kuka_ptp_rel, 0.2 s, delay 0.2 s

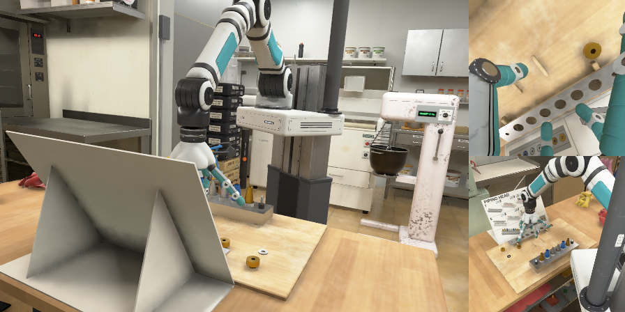R joints -38 51 83 0 46 3, 549 381 97, 0 0 -100, 82 57 0, 85, tips 0 -51 146, 113 -37 129, 29 41 146, -30 41 146, -113 -37 129. Torso joints 821. Base. Camera 830 1071 361, -48 -85 -19, -87 48 6

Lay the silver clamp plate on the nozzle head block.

PTP_REL {A1 0.83, A2 4.38, A3 -5.85, A4 -0.01, A5 1.45, A6 -0.82}
GRIP(85.6)
